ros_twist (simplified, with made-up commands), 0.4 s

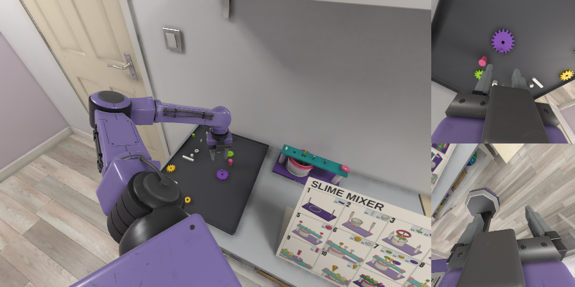R 347 -376 305, 0 0 -100, 0 -100 0, 94. L 382 505 88, 0 0 -100, -91 42 0, 44. Base. Head 58 46. Camera 92 69 712, 37 59 -72, 85 -53 0

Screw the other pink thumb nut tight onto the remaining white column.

right_twist: {linear: {x: 0.000, y: 0.000, z: 0.000}, angular: {x: 0.00, y: 0.00, z: 0.00}}
right_gripper: {position: 0.094}
left_twist: {linear: {x: -0.127, y: 0.038, z: -0.011}, angular: {x: 0.00, y: 0.00, z: 0.51}}
left_gripper: {position: 0.044}
cmd_vel: {linear: {x: 0.000, y: 0.000}, angular: {z: 0.000}}
head: {pan: 0.00, tilt: 0.00}
